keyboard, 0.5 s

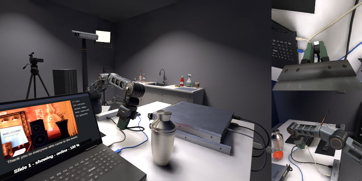R -57 284 604, -30 95 2, 42 11 90, 19. Camera 1293, 0 18 98, 100 -3 0

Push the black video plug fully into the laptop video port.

> a7 f2 s26 k1 q34 j9 x19
